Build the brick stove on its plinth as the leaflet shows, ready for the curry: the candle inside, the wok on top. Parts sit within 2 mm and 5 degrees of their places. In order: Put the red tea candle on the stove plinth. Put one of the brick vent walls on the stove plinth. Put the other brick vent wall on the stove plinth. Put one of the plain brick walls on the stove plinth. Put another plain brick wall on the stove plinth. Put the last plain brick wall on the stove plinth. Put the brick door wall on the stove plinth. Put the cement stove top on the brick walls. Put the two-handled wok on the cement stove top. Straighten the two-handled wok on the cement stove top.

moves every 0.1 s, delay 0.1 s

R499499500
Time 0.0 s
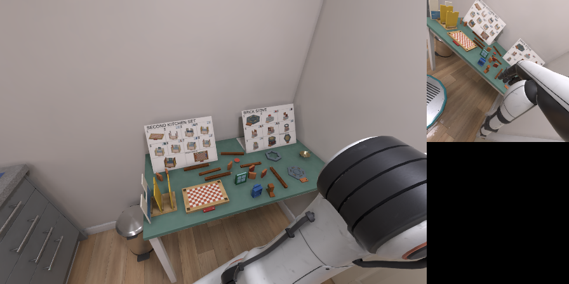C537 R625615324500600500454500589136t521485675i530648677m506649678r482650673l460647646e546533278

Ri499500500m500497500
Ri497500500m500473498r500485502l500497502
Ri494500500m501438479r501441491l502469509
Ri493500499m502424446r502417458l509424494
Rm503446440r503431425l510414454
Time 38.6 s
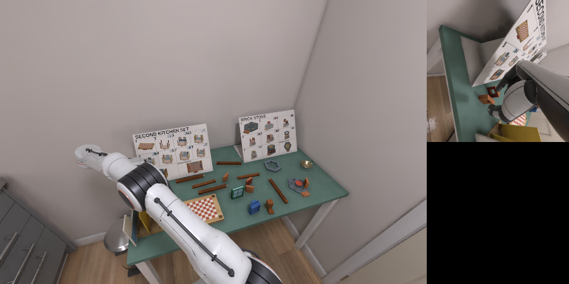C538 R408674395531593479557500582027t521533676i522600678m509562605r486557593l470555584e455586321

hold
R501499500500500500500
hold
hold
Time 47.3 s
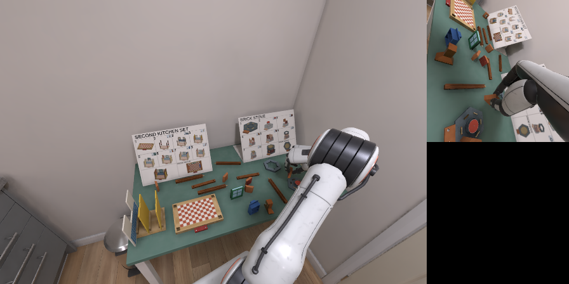C538 R607663406505594533406494534000t522551676i523578679m509564589r486561580l469560572e569558316

R511523500505496498500
R501517500
R498508501
hold
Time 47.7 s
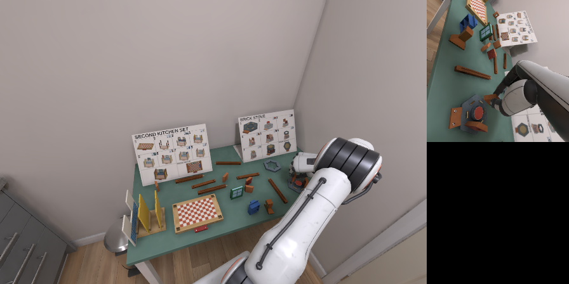C538 R611672406505592539404493528000t522551676i523578679m509564589r486561580l469560572e573563318

Rt502514496i503484494
hold
hold
hold
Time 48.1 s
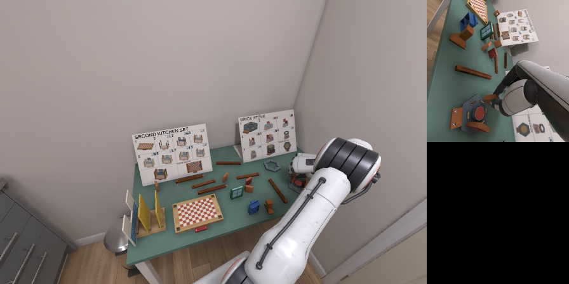C538 R611673407506592539404494529000t522550676i523577678m509564589r486561580l469560572e573562318

R498499499
hold
R498499499
hold
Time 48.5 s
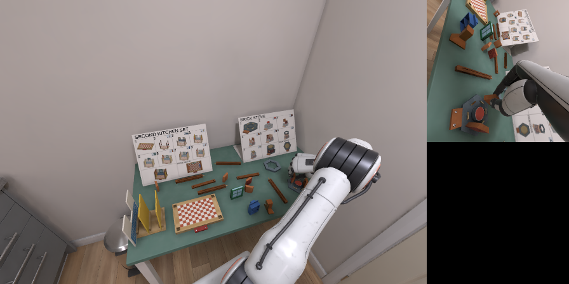C538 R611672407506592539404494529000t522550676i523577678m509564589r486561580l469560572e573562318

hold
hold
R501501499502497498500
R502502498503495497500
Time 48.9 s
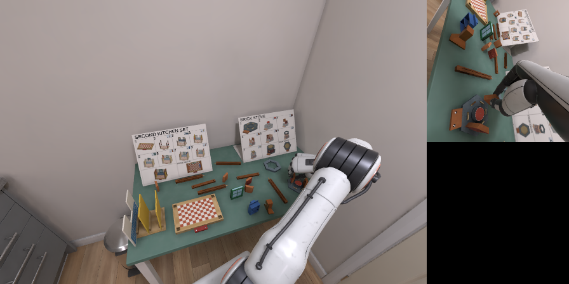C538 R611673407506591540404495527000t522550676i523577678m509564589r486561580l469560572e573562318

R501506498502496498500
R500509499
R500510499
R500508499
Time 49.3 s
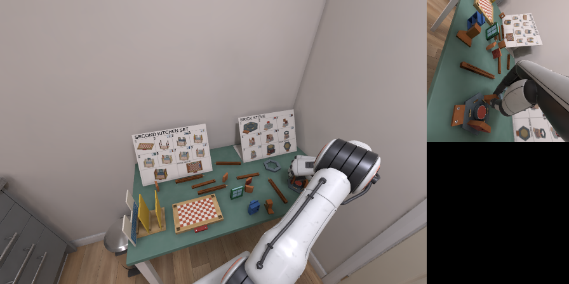C538 R611676406506591542403496523000t522550676i523577678m509564589r486561580l469560572e574564319

R499506499
R499505500
R499504500
R499503499
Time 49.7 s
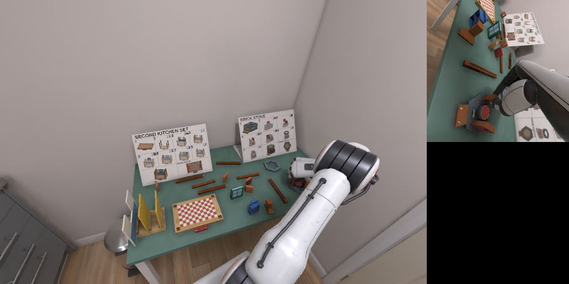C538 R611679406506591542403496523000t522550676i523577678m509564589r486561580l469560572e575565319

R499501499
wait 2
Rt501507498i501492497
Rt499500500i500499500
Rt500499500i500501500
Rt500499500i500501500
Rt500498500i500502500
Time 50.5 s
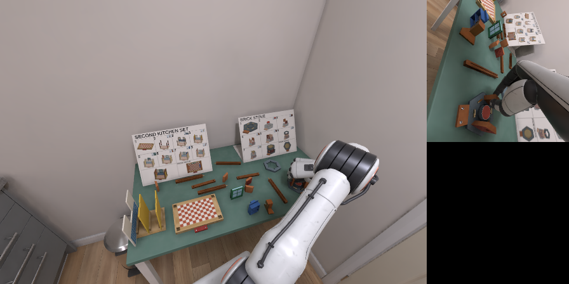C538 R611680406506591542403496523002t522548677i523579679m509564589r486561580l469560572e575565319

Rt501498500i500503500
Rt500491500i498513500m500497504r500499502l501498504
Rt500493500i498511499m500499505r500497509l500498504
Rt499496500m500498511r500499507l501497508
Rt500501500m500501507r500499504l500499505
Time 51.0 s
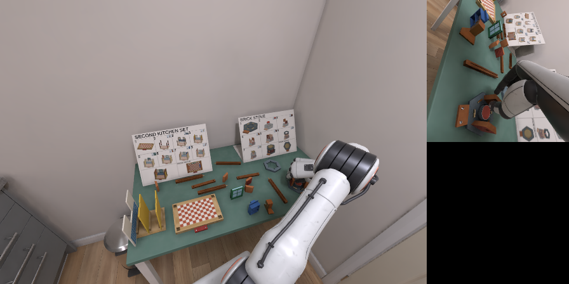C538 R611680406506591542403496523014t522541677i522590678m509563593r486558585l469558576e575565319

Rm500500504r500500503l501500504
Ri500499500m499500503l501500502
Rm499500503r500500503l501500502
Rm500500503r500500503l500500502
Rm500500503l500500502
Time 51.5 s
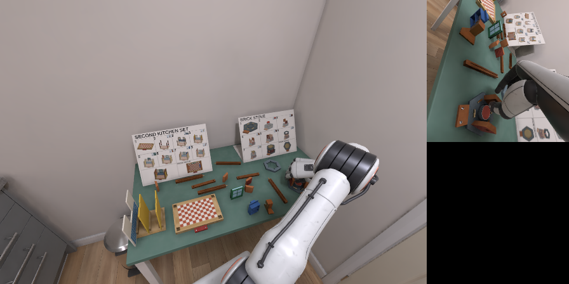C538 R611680406506591542403496523013t522542677i522591678m509562602r486558591l469557582e575565319

R500496499t500494500i500506500m500500503r500499502
R500488500t500491500i500509500m500500503r500499502l501499501
R497480500498501501500l501499501
R492474499493502502500i499504500
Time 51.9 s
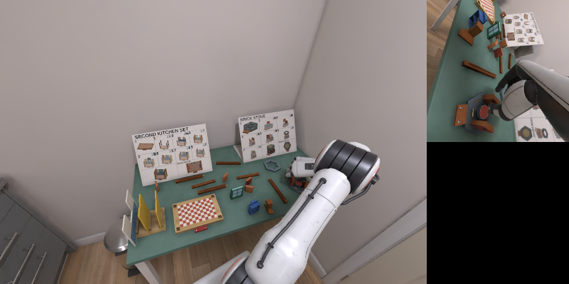C538 R611675406506591541403495524025t521534677i522599678m509562605r486557593l470556584e573563318

R486476499488502502500
R479482500484503502500
R471490500483505503500
R463493502484506504500
